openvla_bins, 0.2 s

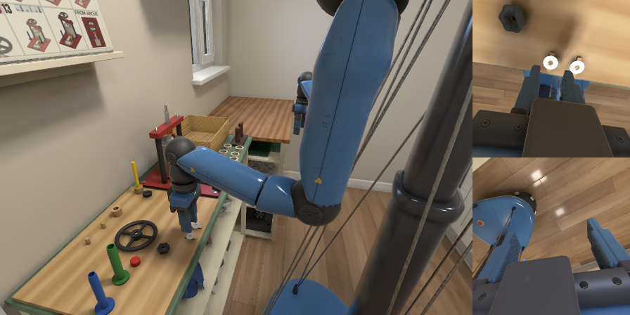R 306 -138 1158, -1 88 47, 53 -39 75, 94. L -134 187 687, -1 88 47, 22 -46 86, 31. Base. Camera 557, 1 -88 -47

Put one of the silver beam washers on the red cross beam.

128 128 128 128 128 128 255 127 138 133 126 128 128 83 128 128 128
